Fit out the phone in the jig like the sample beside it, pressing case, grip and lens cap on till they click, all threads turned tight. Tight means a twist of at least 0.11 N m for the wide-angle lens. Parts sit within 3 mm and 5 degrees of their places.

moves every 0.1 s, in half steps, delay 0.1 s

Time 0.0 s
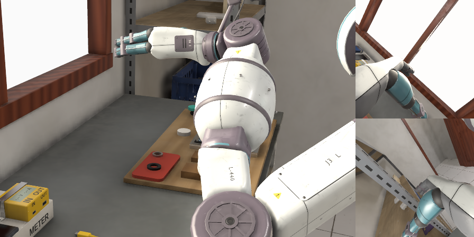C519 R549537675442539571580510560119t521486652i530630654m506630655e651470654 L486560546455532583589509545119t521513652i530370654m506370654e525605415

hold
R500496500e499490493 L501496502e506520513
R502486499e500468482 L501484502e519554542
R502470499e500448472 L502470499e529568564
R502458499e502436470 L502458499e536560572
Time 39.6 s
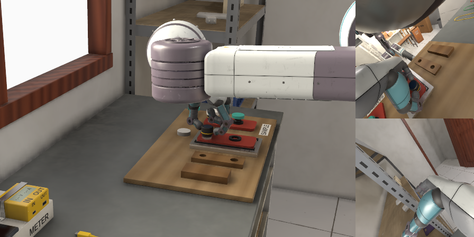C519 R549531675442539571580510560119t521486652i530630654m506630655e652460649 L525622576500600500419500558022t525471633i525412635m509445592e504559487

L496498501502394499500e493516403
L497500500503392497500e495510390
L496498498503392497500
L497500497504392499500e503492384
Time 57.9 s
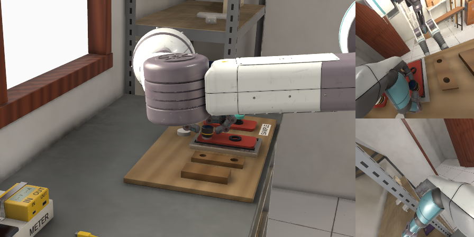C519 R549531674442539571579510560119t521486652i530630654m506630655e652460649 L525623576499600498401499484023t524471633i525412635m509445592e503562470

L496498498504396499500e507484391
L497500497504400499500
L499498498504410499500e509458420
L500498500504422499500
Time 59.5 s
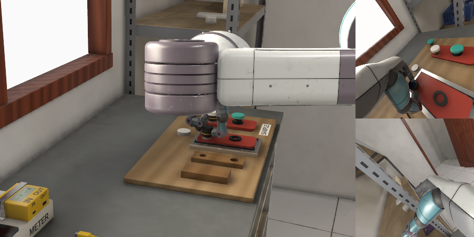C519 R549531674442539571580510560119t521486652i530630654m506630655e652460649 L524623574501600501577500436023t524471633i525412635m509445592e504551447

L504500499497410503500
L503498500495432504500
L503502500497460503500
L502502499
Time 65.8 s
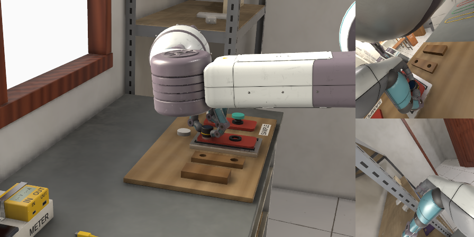C519 R549531674442539571580510560119t521486652i530630654m506630655e652460649 L525624576500600500430500572017t529469633i526417636m509445579e505565490

Lt497506500m500499509
Lt497501500i499497500m500500508
Lm500500507
hold
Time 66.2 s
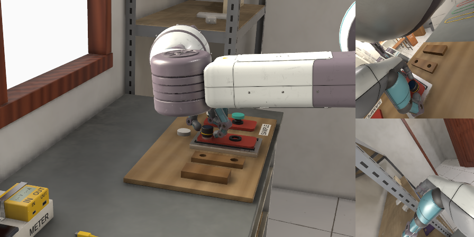C519 R549531674442539571580510560119t521486652i530630654m506630655e652460649 L525624576500600500430500572030t526477633i525408635m509445588e505565490

L500484500t499499500e497474500
L500468500m500500501e496444501
L500460516505484503500e495420497
L498466535514462507500e495430491
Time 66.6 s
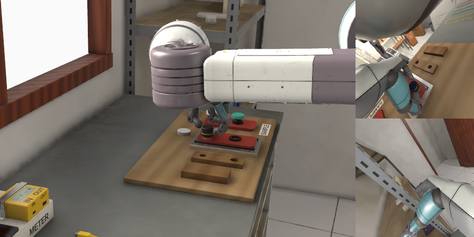C519 R549531674442539571580510560119t521486652i530630654m506630655e652460649 L525619576500600501430499571028t524475633i524408635m509445592e504555490

L494472559522450511500e497460487
L492478576529446510500e498488491
L491484593532446507500e499504493
L490488601535446508500e500512500
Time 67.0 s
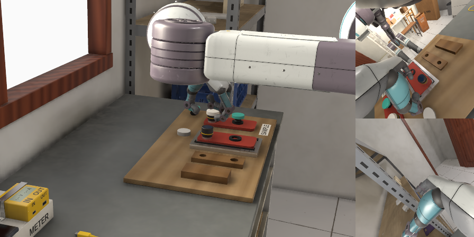C519 R549530674442539571580510560119t521486652i530630654m506630655e652460649 L524614587491599512412486546028t524475633i524408635m509445592e504549488

L489494613538446505500e501520504
L488500618538446502500e502528509
L488508621536446496500e504536517
L486512622534446491500e507540528
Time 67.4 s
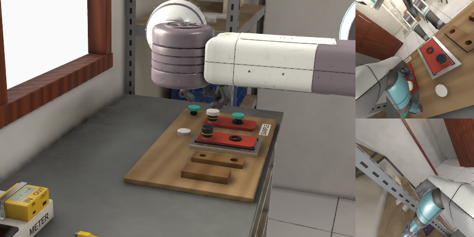C519 R549531674442539571580510560119t521486652i530630654m506630655e652460649 L521613610479593529403476505028t524475633i524408635m509445592e504552491

L487518617529444484500e510542531
L487524607523444481500
L490528583523450481500
L493528555523458484500
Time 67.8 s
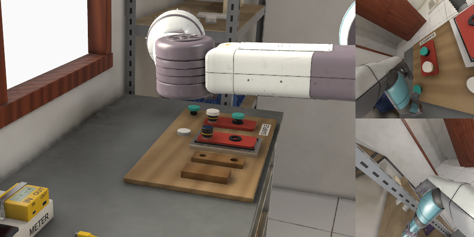C519 R549531674442539571580510560119t521486652i530630654m506630655e652460649 L518616634474590535408488464028t524475633i524408635m509445592e506560498

L496518527518474490500
hold
L501502502
L501502502503500500500
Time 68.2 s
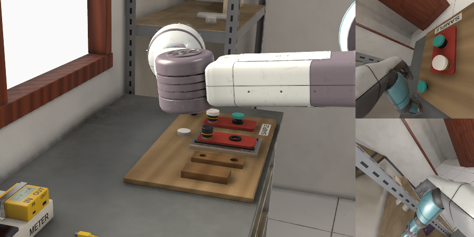C519 R549531674442539571580510560119t521486652i530630654m506630655e652460649 L517620642473588540416499445028t524475633i524408635m509445592e507566498

hold
L500502500t500499500i500501500
L500510500
L500520500i500501500e501506502
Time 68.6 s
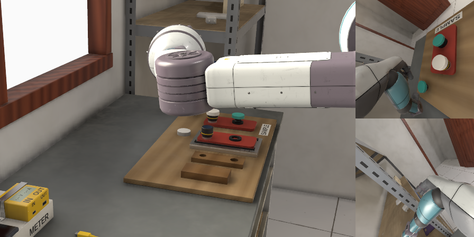C519 R549531674442539571580510560119t521486652i530630654m506630655e652460649 L517620642473587541416500445028t524475633i525408635m509445592e507567497

L498530501e503512503
L498534501e503516500
L500532500e503518500
L500524500e502510499
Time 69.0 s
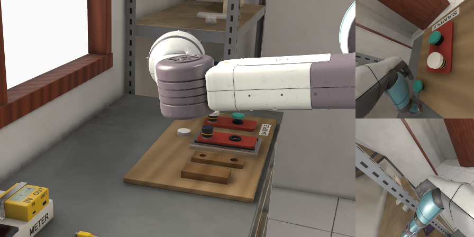C519 R549531674442539571580510560119t521486652i530630654m506630655e652460649 L517625642473587541416500445027t524474633i525409635m509445592e507569498

L500514500e501506502
Le501506502
hold
hold
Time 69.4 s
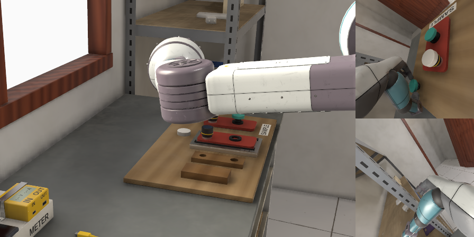C519 R549531674442539571580510560119t521486652i530630654m506630655e652460649 L517629643473587541416500445027t524474633i525409635m509445592e508571498

Lt500497500i500503500
Lt500495500i501505500
hold
Lt500497500i501505500
Lt500498500i500505500
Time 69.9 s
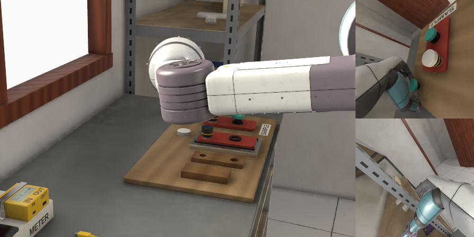C519 R549531674442539571580510560119t521486652i530630654m506630655e652460649 L517629643473587541416500445021t524470633i525413635m509445592e508571498

Lt500502500i500501500
Lt500499499i500502499m500500498
Lt501496498i501504498m500501496
Lt501494498i501505498
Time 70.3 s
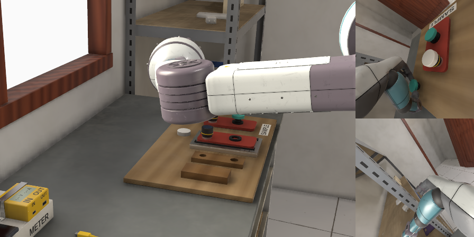C519 R549531674442539571580510560119t521486652i530630654m506630655e652460649 L517629643473587541416500445021t524471633i525416635m509445592e508571498

Lt500493498i501507498m500500496
Lm500500496
Lm500500496
Li501507498m500500496
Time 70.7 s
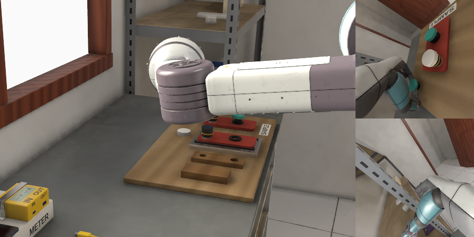C519 R549531674442539571580510560119t521486652i530630654m506630655e652460649 L517629643473587541416500445018t524469633i526416635m509446587e508571498

L500496500m500500496
L500488500
L502476496m500499497
L507466484
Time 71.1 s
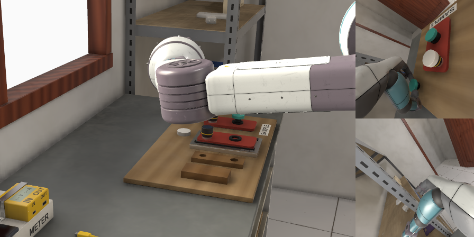C519 R549531674442539571580510560119t521486652i530630654m506630655e652460649 L517628643473587541416500445017t524468633i525416635m509446582e508571498

L514458463e486470465
L525452433m500499498e480462431
L535454407e479460414
L541464392e482468399
